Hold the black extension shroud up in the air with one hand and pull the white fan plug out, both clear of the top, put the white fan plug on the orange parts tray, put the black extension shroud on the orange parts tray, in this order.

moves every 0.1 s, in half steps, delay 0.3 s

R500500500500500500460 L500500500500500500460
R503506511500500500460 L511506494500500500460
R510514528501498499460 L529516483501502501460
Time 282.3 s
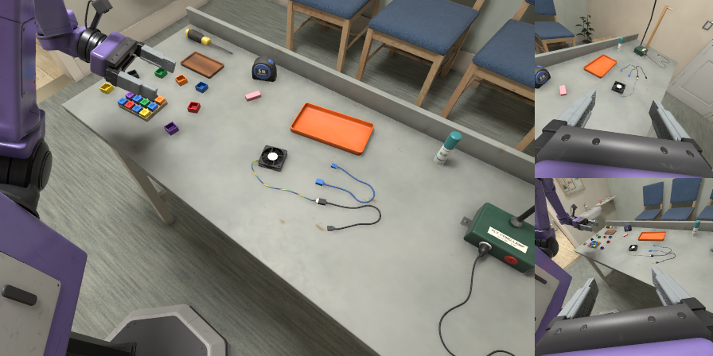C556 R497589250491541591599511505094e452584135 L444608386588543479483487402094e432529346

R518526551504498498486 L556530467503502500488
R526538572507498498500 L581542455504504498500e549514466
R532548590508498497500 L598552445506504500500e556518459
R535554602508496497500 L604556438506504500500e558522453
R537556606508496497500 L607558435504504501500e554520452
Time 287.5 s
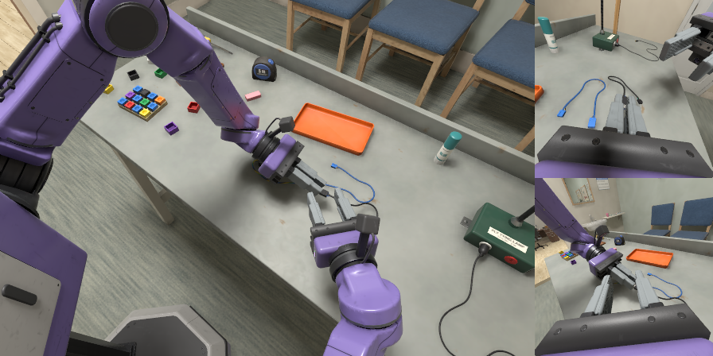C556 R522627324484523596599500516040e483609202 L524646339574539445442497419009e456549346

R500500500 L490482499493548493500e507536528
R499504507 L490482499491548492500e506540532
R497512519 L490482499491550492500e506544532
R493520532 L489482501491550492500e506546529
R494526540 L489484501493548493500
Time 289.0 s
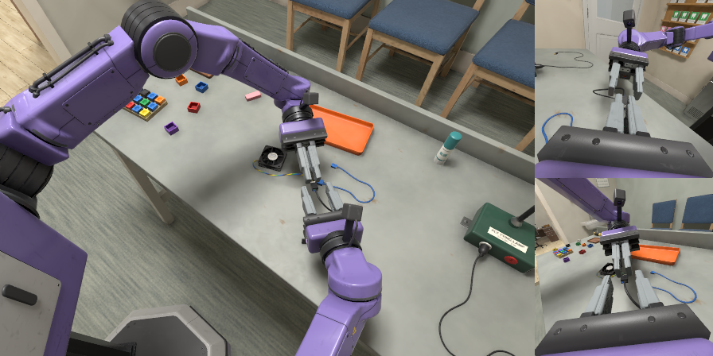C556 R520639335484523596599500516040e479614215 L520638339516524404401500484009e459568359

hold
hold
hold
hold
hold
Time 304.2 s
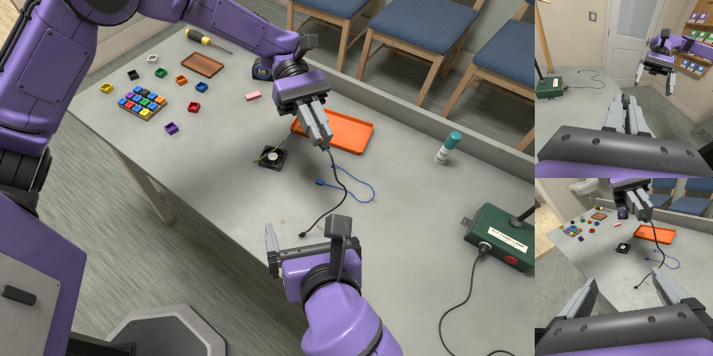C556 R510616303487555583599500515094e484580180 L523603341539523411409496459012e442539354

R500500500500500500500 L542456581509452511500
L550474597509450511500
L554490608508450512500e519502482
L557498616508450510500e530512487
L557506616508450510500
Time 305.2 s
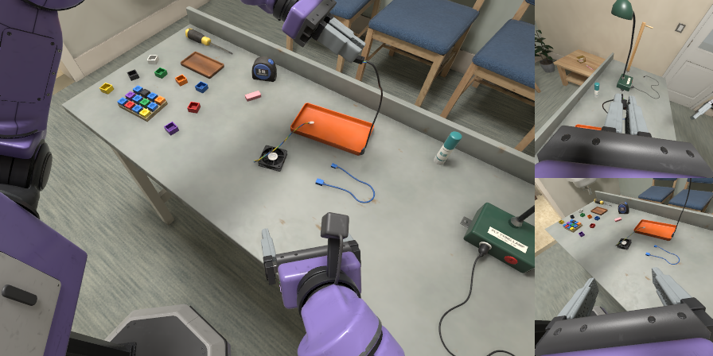C556 R509615301487557581599500516094e483579179 L541588377581540458457492410012e442534345

L515600540509450511500e543522455
L507616528509450511500e547526451
L500630518509454511500e549534455
L495640512506460511500e552544466
L490648508505470510500e553556483
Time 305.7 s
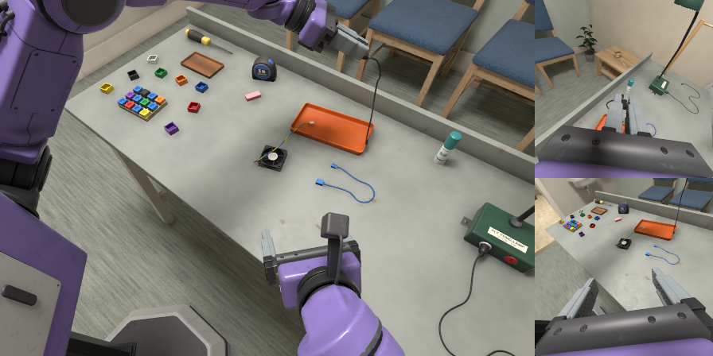C556 R509615301487557581599500516094e483579179 L547602390587548491492496400012e451539337

L489650503503482506500e551566500
L486642501e545570513
L484628499e538568518
L487604499500498500500
L491578498
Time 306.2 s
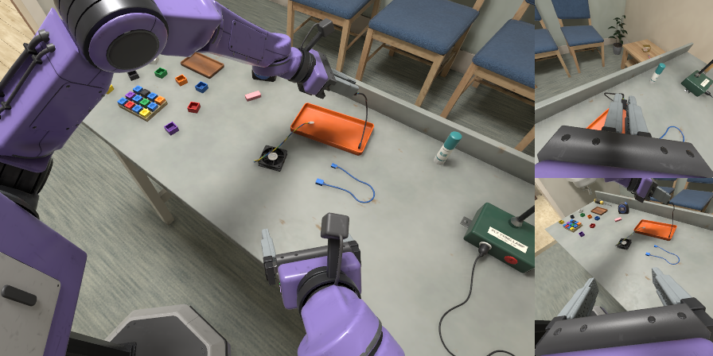C556 R509615301487557581599500516094e483579179 L546630393584553513515500401012e461550334

L494548497
L496524499
hold
hold
hold
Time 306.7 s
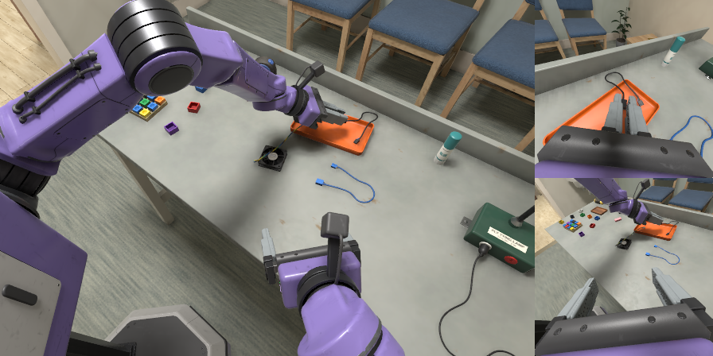C556 R509615301487557581599500516094e483579179 L544649392584553514516500401012e465559337

hold
hold
L498514496
L498526493
L497534492
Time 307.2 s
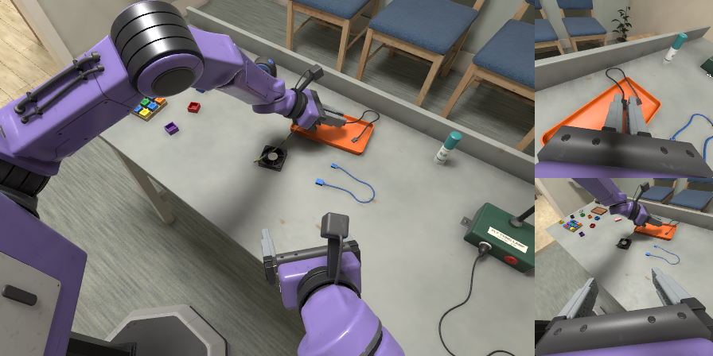C556 R509615301487557581599500516094e483579179 L544649392584553514516500401012e465559337

L498532493
L498526496
L500522497
hold
hold
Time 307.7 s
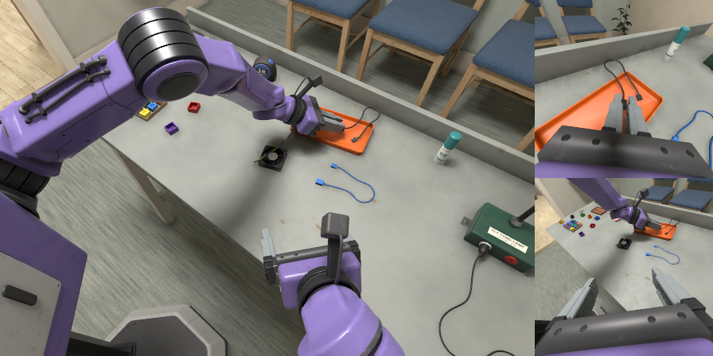C556 R509615301487557581599500516094e483579179 L543655391584553514516500401012e467562338

hold
hold
L500502500501500501516
hold
L500502500
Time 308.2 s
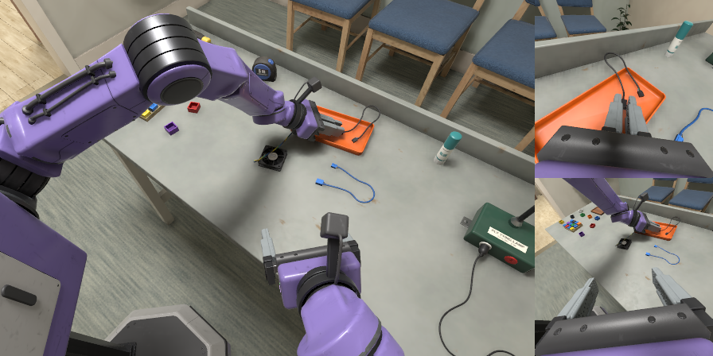C556 R509615301487557581599500516094e483579179 L543656391584553514516500401012e467563339

L500500500500500500500
L500496500
L497480500e497486492
L493458499500500500540e491468486
L484430494499500501540e481444480
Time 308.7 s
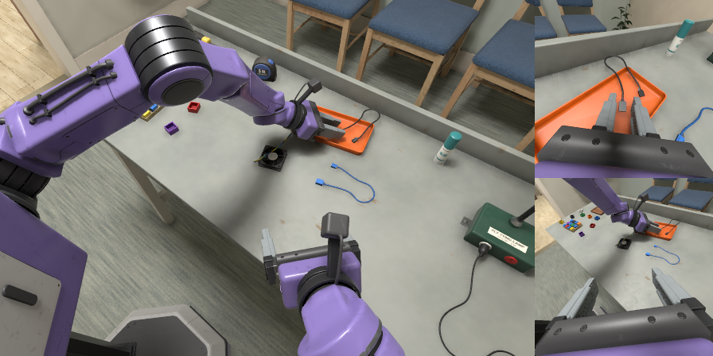C556 R509615301487557581599500516094e483579179 L543657391584553514516500401028e467564338

L473410491497500506540e469424472
R499500499 L457402485498500511526
L445404480497500516500
L442416480498500517500
L448428483497500516500
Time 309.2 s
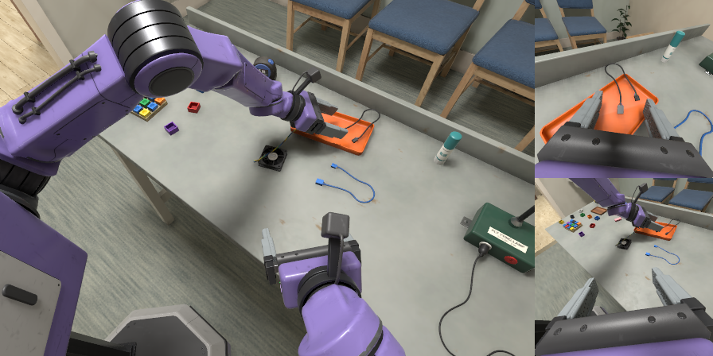C556 R509615301487557581599500516094e483579179 L540645390583554513516500401094e463552334

L460446485499500513500e463452469
L471462490499500510500e475468474
L483478492
L491490498
hold
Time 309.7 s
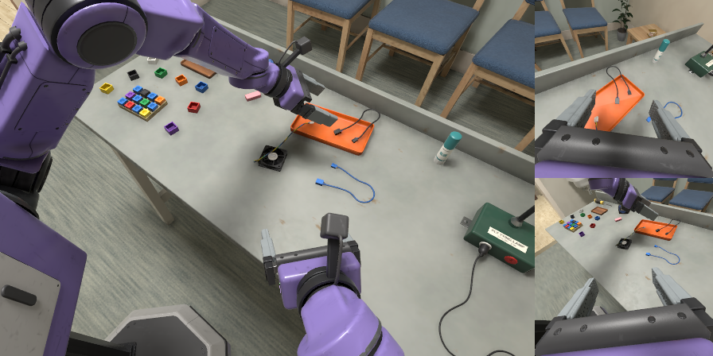C556 R509615301487557581599500516094e483579179 L530630386577563513516500401094e453538327

hold
hold
hold
hold
hold
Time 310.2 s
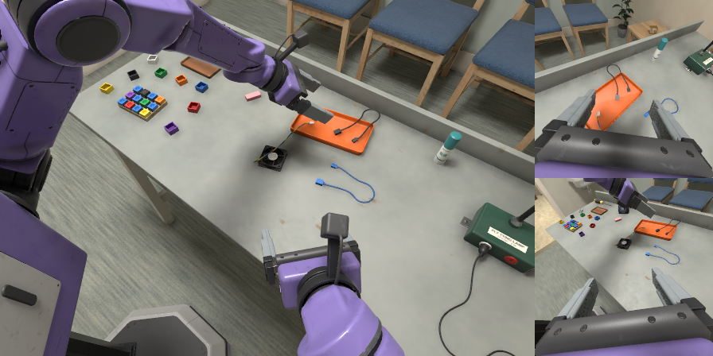C556 R509615301487557581599500516094e483579179 L528628386576564513516500401094e452537326

hold
hold
hold
hold
hold
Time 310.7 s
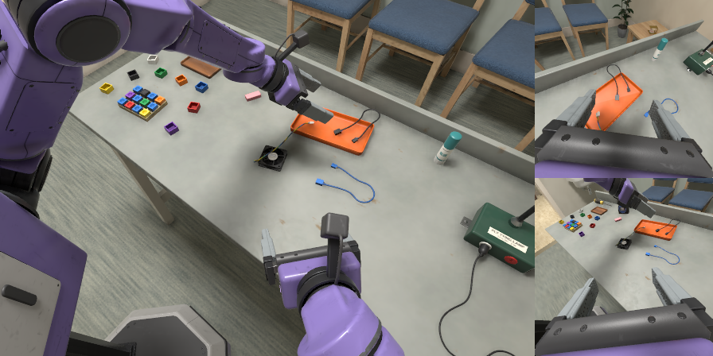C556 R509615301487557581599500516094e483579179 L528628386576564513516500401094e452537326

done
